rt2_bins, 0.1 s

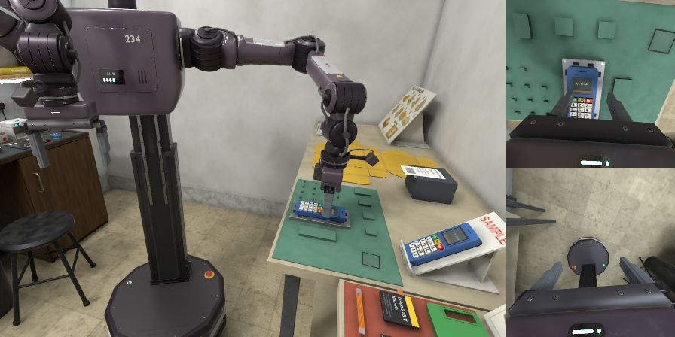R 369 -61 1058, 0 0 -100, 0 -100 0, 110. L 367 524 901, 0 0 -100, 89 -45 0, 63. Base. Camera 947 222 1276, -90 15 -40, 16 99 2

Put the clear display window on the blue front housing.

0 128 128 128 128 128 128 0 148 133 127 128 128 126 139 128 128 128
